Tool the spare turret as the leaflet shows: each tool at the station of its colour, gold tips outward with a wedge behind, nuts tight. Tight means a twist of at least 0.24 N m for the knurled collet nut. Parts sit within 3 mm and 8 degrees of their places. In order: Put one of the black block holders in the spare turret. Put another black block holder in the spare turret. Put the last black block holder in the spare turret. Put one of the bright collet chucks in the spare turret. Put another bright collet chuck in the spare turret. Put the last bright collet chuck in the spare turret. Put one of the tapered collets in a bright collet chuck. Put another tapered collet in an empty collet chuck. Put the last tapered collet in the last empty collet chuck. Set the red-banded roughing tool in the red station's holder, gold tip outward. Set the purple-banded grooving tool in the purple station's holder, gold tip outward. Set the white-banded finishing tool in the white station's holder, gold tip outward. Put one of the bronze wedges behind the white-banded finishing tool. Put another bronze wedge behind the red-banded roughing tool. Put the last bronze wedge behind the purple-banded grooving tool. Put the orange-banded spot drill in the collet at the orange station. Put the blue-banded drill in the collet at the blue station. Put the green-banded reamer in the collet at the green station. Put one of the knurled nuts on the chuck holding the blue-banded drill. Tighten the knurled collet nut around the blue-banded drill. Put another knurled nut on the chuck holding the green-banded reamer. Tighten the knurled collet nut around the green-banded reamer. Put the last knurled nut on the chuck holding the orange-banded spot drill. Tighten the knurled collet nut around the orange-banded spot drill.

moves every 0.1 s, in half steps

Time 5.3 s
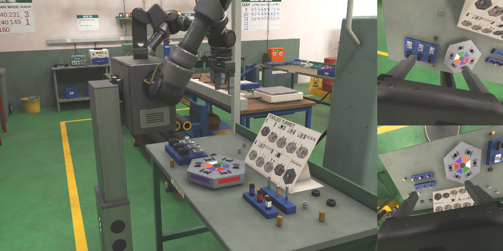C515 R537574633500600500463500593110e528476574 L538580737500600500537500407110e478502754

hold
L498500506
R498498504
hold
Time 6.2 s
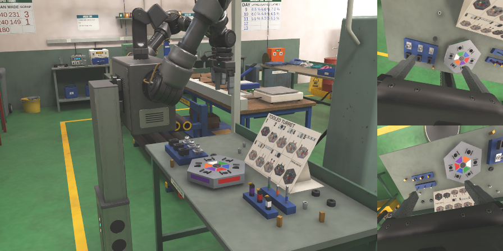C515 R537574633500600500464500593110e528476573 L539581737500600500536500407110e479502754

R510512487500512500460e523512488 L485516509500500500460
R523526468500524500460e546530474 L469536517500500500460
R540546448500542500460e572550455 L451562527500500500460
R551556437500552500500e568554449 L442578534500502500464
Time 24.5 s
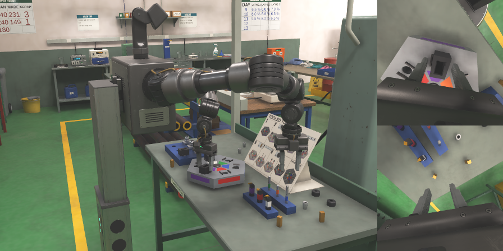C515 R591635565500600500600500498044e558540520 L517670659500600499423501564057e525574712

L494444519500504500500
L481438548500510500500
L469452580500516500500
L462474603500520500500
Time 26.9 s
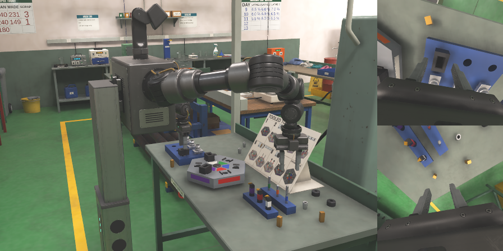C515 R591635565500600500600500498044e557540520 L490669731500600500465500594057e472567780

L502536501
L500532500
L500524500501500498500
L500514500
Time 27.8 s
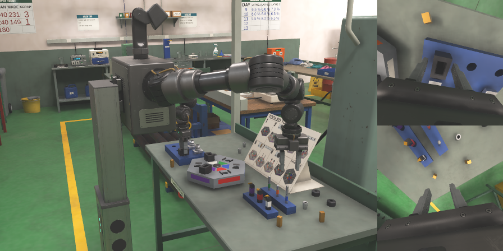C515 R591635565500600500600500498044e557540520 L490675731500600500465500594050e472572779

L500500500500500500460
L500500500500500500460
L500500500500500500490
L500500500500500500490
L500488500500500500490
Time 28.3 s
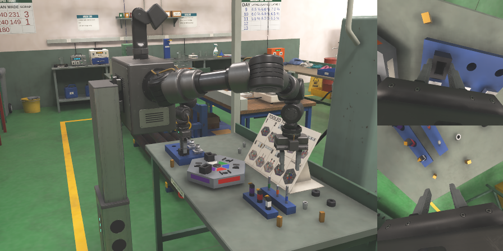C515 R591635565500600500600500498044e557540520 L490675731500600500465500594036e472572779

L500470500
L500450500
L498440499
L503428493500498500500
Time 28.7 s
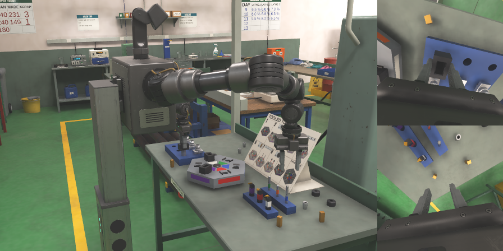C515 R591635565500600500600500498044e557540520 L490666731500600500465500594036e471567780

L509418484500492500500e520434494
L524418465500480500500
L542428440502466501500
L556446416502452501500
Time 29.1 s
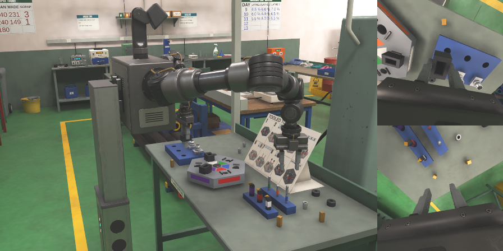C515 R591635565500600500600500498044e558540520 L494653725500600500454500589036e480555777

L565466402500444500500
L566484398500442500500e614480404
L566492398500440500500e602490401
L567496396500438500500e594496395
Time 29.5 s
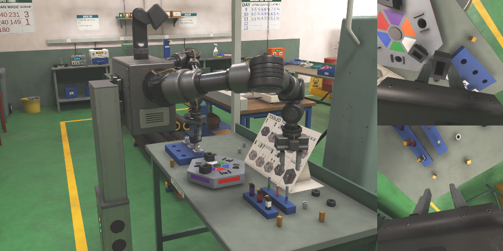C515 R591635565500600500600500498044e557540520 L509649704500600501421499561036e502551759

L564498397498438499500e578500401
L566498398499440497500e569498401
L566500398501440498500e561506400
L567500396501438498500e554508401
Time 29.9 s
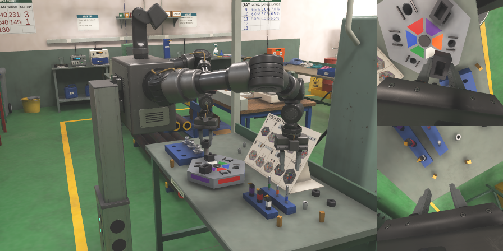C515 R591635565500600500600500498044e558540520 L522650684500600501403500524036e516552739

L566500398500438500500e545512402
L566498398499440497500e538512403
L566500398499440497500e533510403
L560506408499446497500
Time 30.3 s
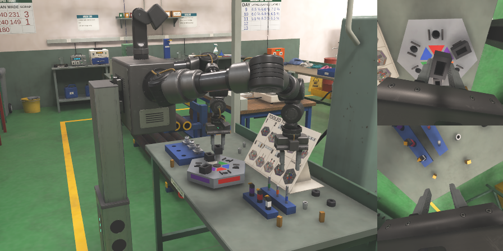C515 R591635565500600500600500498044e557540520 L535650664500600501401500484036e524554720

L551518422500452500500
L534528447500468500500
L518530473500482500500
L505524493
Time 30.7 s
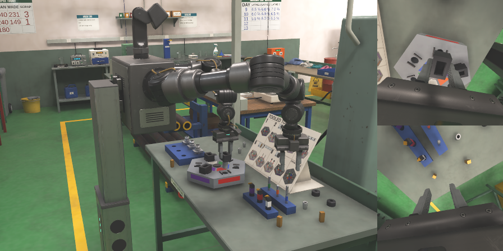C515 R591635564500600500600500498044e558540520 L541655654500600501406500465036e527560707

hold
hold
hold
hold
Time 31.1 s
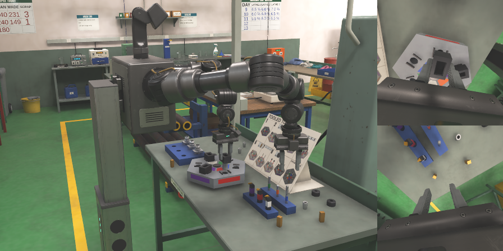C515 R591635565500600500600500498044e558540520 L541657655500600501406500465036e527561707

L500510500
L499524502501500498500
L498536504
L497538501
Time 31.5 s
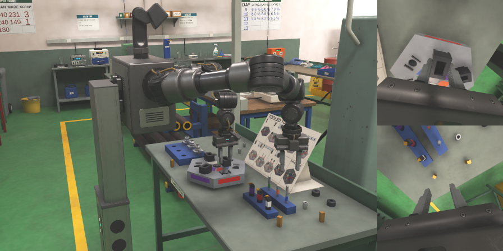C515 R591635565500600500600500498044e558540520 L541662655500600501406501465036e527565706

L498540499
L498540499
L499534502
L499526502
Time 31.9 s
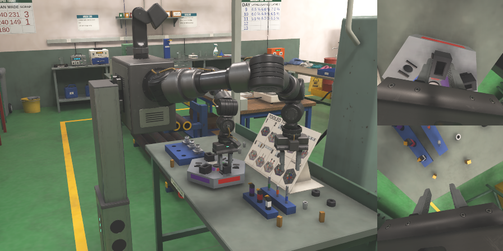C515 R591635564500600500600500498044e558540520 L541670655500600501406501465036e527571705

L499514502
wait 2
L498498499
hold
L498500499500500500513
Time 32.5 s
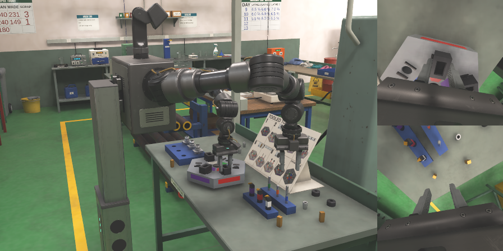C515 R591635565500600500600500498044e558540520 L541672655500600501406501465036e526572705

hold
hold
hold
L499488502e503486497
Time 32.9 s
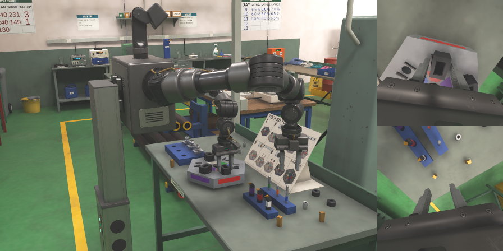C515 R591635564500600500600500498044e558540520 L541672655501600501406501465049e526573705

L499464502500502500500e504466506
L494444519500510500500
L484436547500526500500
L472448579500542500500
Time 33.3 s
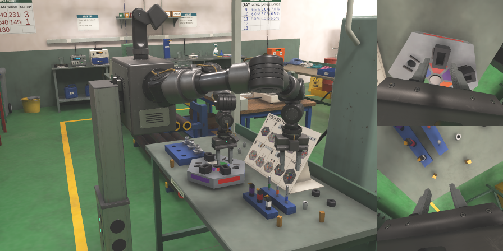C515 R591635564500600500600500498044e557540520 L540665657501600501405501469049e527565710

L462468601500554500500
L458486617499560502500e468468608
L457494619499562502500e462470603
L458494617499562502500
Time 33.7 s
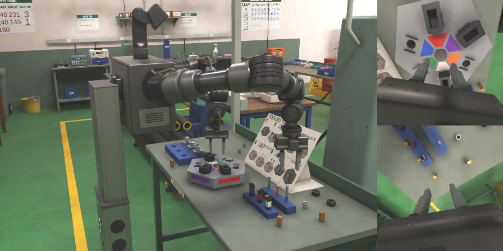C515 R591635565500600500600500498044e557540520 L532659679501600500400501510049e521557730

L456494616502564501500
L456494616502564501500
L456496616500564500500
L456496616499562502500e425478596
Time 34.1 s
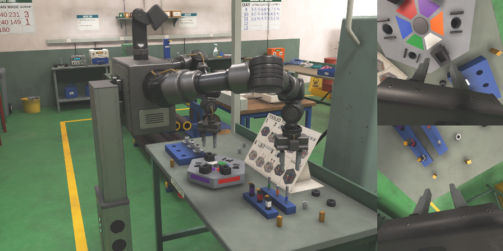C515 R591635564500600500600500498044e557541520 L525658699501600501411501546049e509554750

L457494619500564500500e411490599
L459494615500564500500e400502598
L456498616502564501500e394508593
L461504605502558501500e398518578
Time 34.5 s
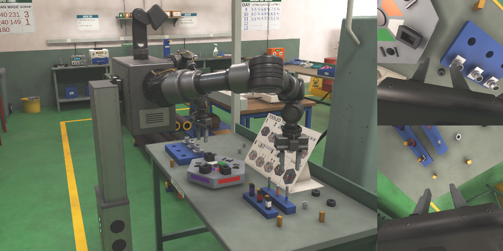C515 R591635565500600500600500498044e557540520 L516657722501600500438501578049e491553769

L466516594502550501500
L476526566500536500500
L489532535500520500500
L498526510
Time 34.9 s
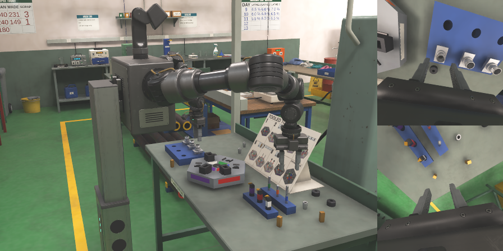C515 R591635565500600500600500498044e558540520 L510660738501600500464501593049e478557778

L500514500
hold
hold
hold
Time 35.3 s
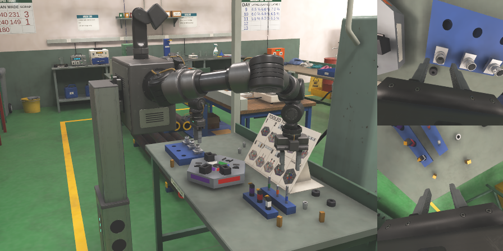C515 R591635564500600500600500498044e557540520 L510663738500600500465500594049e478559777

L500512500
L502526501
L502536501
L502536501
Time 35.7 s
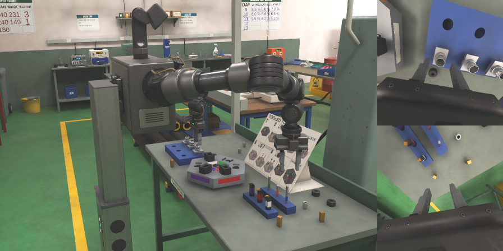C515 R591635565500600500600500498044e558540520 L510666738500600500465500594049e479561777

L500532500
L498526499
L498516499
hold
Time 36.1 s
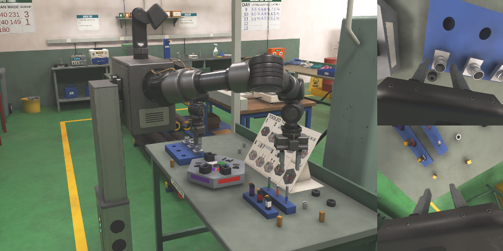C515 R591635565500600500600500498044e558540520 L510672739500600500465500594049e479565776

hold
hold
L500500500500500500460
L500500500500500500460
L500500500500500500460
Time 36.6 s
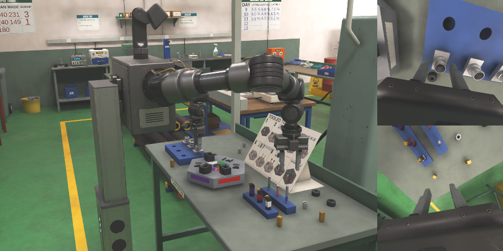C515 R591635565500600500600500498044e558540520 L510672738500600500465500594039e479565776

L500498500500500500460
L500498500500500500469
hold
L500488500
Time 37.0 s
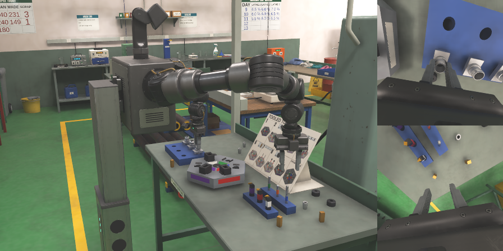C515 R591635565500600500600500498044e558540520 L510672738500600500465500594024e479565776

L500470500
L500452500
L498440499
L506432492502498501500
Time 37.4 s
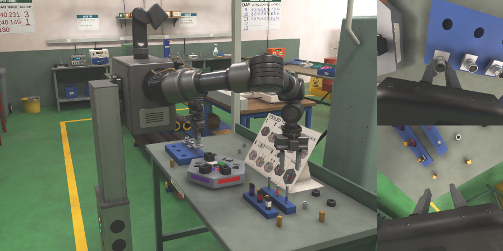C515 R591635565500600500600500498044e558540520 L510665739500600500465500594024e478561777

L518426479500494500500e518446488
L536434457500486500500
L557450435500478500500
L572468416500472500500
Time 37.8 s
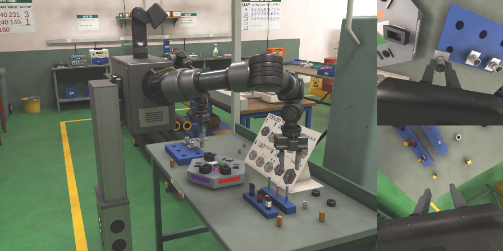C515 R591635565500600500600500498044e558540520 L518652730500600500455500589024e485552773

L579478410500470500500
L577484409500468500500
L574486410501468498500e580498421
L574486410499468497500e573496418
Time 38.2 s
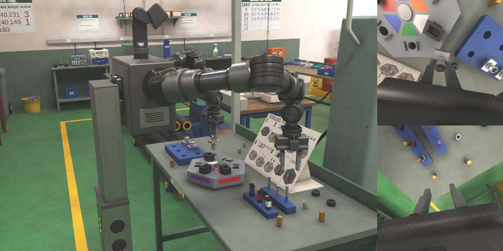C515 R591635565500600500600500498044e558540520 L533650712500600500437500578024e502552759

L574488410499470497500e568498414
L571494417498472499500e560506417
L559508430500476500500e550512430
L540522454501484498500
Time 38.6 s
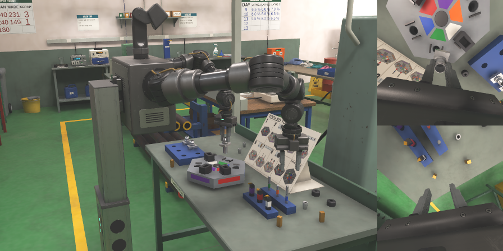C515 R591635564500600500600500498044e557540520 L546650697500600500424500565024e514553743

L520528478501492498500
L504524495
hold
hold
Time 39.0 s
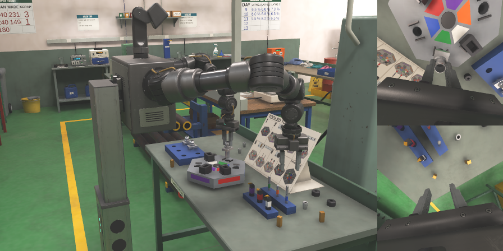C515 R591635565500600500600500498044e558540520 L547654695501600500423501564024e517556739

hold
hold
L500510500
L500524500
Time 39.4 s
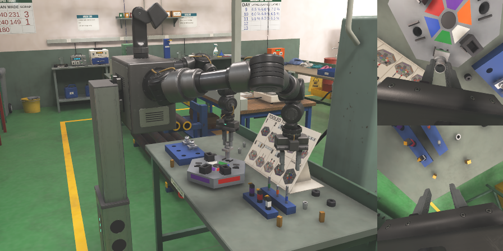C515 R591635564500600500600500498044e558540520 L548656695501600500423500564024e517557739

L499536502
L500540500
L498540499
L498542499
